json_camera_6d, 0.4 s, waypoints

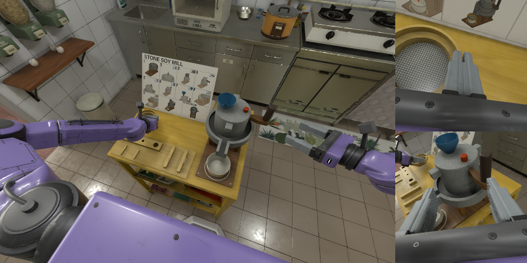R 311 4 499, -60 -43 67, 77 -52 36, 70. L -217 -68 826, 18 -29 94, 97 18 -12, 2. Base. Head 18 56. Camera 725, 0 -56 -83
{"right": {"position": [0.311, 0.004, 0.499], "rotation": [-0.197, -0.732, -0.652, 0.774, -0.525, 0.356], "gripper": 0.070}, "left": {"position": [-0.217, -0.068, 0.826], "rotation": [0.137, -0.938, -0.318, 0.975, 0.185, -0.124], "gripper": 0.002}, "base": [0.000, 0.000, 0.000], "head": [0.316, 0.976]}

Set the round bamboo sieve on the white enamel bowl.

{"right": {"position": [0.312, 0.005, 0.499], "rotation": [-0.197, -0.732, -0.652, 0.774, -0.524, 0.355], "gripper": 0.070}, "left": {"position": [-0.097, 0.000, 0.720], "rotation": [0.187, -0.952, -0.244, 0.961, 0.229, -0.158], "gripper": 0.000}, "base": [0.000, 0.000, 0.000], "head": [0.314, 0.976]}
